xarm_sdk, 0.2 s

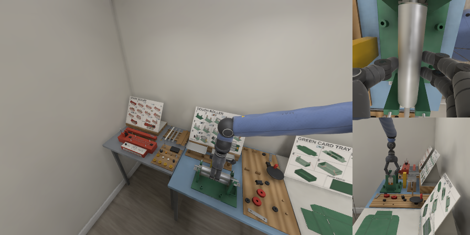R 616 -11 131, 1 -1 -100, -100 -1 -1, 34, tips 0 -32 176, 15 25 178, -15 25 178. Base. Camera 138 33 829, 75 35 -56, 42 -91 0
arm.set_servo_cartesian([616.1, -11.1, 131.1, -179.7, -0.8, -89.3])
arm.set_gripper_position(193)
arm.move_thumb(0.0, -31.8, 176.1)
arm.move_index(15.2, 25.1, 177.8)
arm.move_middle(-15.2, 25.2, 177.6)
base.move(0.0, 0.0, 0.0)

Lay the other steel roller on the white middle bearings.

arm.set_servo_cartesian([615.9, -11.5, 130.2, -179.8, -0.8, -89.3])
arm.set_gripper_position(209)
arm.move_thumb(0.0, -33.8, 176.1)
arm.move_index(15.2, 27.1, 177.8)
arm.move_middle(-15.2, 27.2, 177.6)
